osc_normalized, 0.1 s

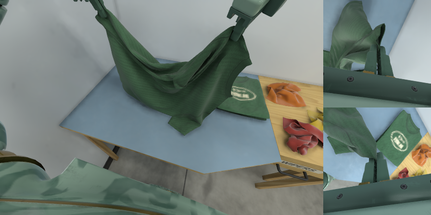R 520 -67 1249, 43 -3 -90, 78 -49 39, 3. L 561 367 1254, 44 0 -90, 90 8 44, 4. Base. Head 17 53. Camera 132 22 1381, 58 18 -80, 30 -96 0

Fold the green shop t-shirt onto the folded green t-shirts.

[0.056, -0.005, 0.056, -0.018, -0.051, 0.047, 1.00, 0.033, 0.046, 0.047, 0.033, -0.060, 0.002, 1.00, 0.000, 0.000, 0.000, 0.000, 0.000]
